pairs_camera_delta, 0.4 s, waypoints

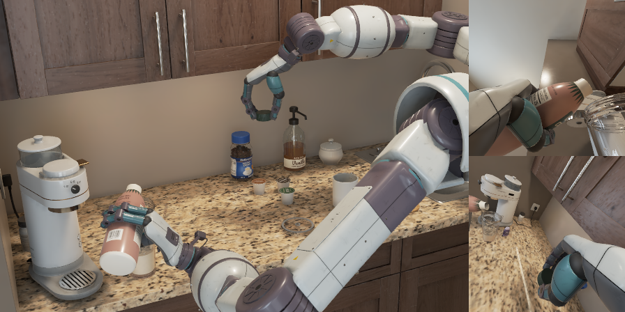R 80 -121 1724, 5 93 37, -92 -11 38, 34, tips 22 29 153, 29 83 155, 5 83 155. L -286 167 1445, -99 -1 14, 9 73 68, 40, tips 21 -30 151, 29 -95 152, 5 -85 152. Camera 867, -4 -93 -36

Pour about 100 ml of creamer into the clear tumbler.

R: position x=+1 y=+0 z=+0 grip=-15 thumb thumb_x=+5 thumb_y=+43 thumb_z=-16 index index_x=+0 index_y=-29 index_z=-10 middle middle_x=+2 middle_y=-16 middle_z=-6 | L: position x=+0 y=-1 z=+0 rotation rx=-0.4 ry=+0.1 rz=-0.3 grip=-15 thumb thumb_x=+5 thumb_y=-39 thumb_z=-12 index index_x=+0 index_y=+26 index_z=-4 middle middle_x=+0 middle_y=+7 middle_z=-2
